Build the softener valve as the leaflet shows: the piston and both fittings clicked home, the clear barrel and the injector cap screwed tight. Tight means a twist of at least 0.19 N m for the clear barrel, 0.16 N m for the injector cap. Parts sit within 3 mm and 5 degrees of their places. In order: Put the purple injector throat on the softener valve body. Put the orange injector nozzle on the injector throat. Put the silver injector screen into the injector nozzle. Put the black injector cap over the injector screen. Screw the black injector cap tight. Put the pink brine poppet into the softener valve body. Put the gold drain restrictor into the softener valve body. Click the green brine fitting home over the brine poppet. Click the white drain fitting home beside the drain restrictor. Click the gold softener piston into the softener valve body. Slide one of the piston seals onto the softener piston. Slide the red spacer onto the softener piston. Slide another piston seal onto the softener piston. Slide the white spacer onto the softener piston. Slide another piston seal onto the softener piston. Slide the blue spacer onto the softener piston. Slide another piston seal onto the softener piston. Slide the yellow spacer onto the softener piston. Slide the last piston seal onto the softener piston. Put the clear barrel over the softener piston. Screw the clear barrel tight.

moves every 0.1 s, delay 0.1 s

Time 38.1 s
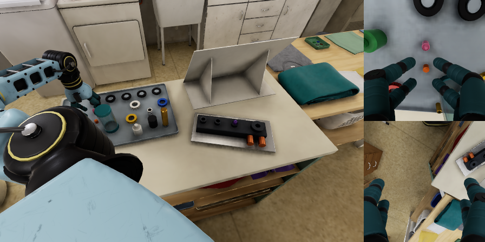C552 R619527281500600500431500572112t519434631i519566631m481566631r481434631e582503221 L407633366500600500594500534024t519520631i519480631m481480631r481520631e396558292 E546552

hold
L501512500
L502524501
L502530501e504508510
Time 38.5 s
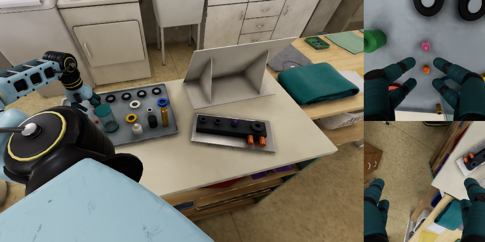C552 R619527281500600500431500572112t519434631i519566631m481566631r481434631e582503221 L407635366500600500594500534024t519520631i519480631m481480631r481520631e396558294 E546552

L502527500
L501518499
hold
hold
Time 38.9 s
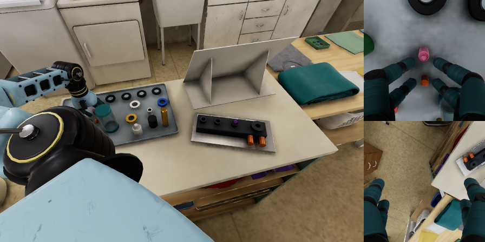C552 R619527281500600500431500572112t519434631i519566631m481566631r481434631e582503221 L407643366500600500594500534024t519520631i519480631m481480631r481520631e397560295 E546552

L500499498t500495500i500506500m500505500r500494500
Lt500490500i500510500r500490500
Lt500493500i500505500m500505500r500495500
Lt500496500i500505500m500505500r500495500
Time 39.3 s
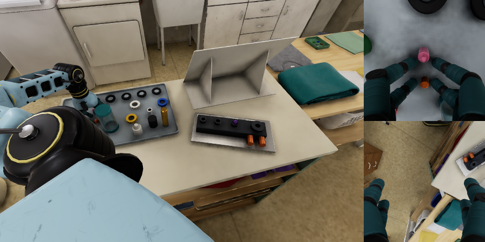C552 R619527281500600500431500572112t519434631i519566631m481566631r481434631e582503221 L407644366500600500594500534012t519514631i519485631m481484631r481515631e397560295 E546552

Lt500498500i500503500m500505500r500497500
Lt500499500i500502499m500502499r500497499
Lt500496498i500507497m500507497r500492497
Lt500493497i500512495m500512494r500487494
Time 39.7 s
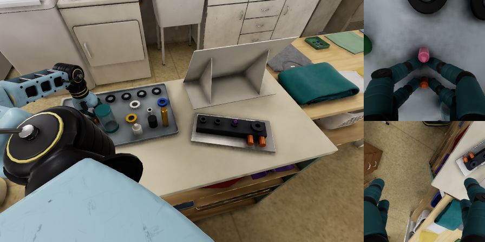C552 R619527281500600500431500572112t519434631i519566631m481566631r481434631e582503221 L407644366500600500594500534006t519511631i519489631m481486631r481513631e397560295 E546552

Lt500492496i500514494m500515493r500484493
Li500510495
Lt500498499i500504498m500510496r500489495
Lt500503501i500496501m500503499r500497498
